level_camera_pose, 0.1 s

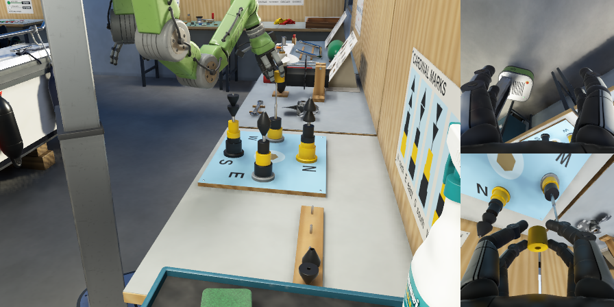R 146 325 1420, 41 91 10, -25 1 97, 26, tips 19 -21 147, 18 21 146, -18 23 147, -18 -22 147. L -434 342 1812, 0 100 0, 81 0 59, 126, tips 18 74 147, 18 -74 147, -18 -74 147, -18 74 147. Base. Camera 598, -1 40 92, 100 1 0
R537581605541591510475501597026t500500500i500500500m500500500r500500500 L391585703500600500581500559126t500500500i500500500m500500500r500500500 B500500500

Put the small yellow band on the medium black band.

R536583614540591514467500594027m500479492r500521493
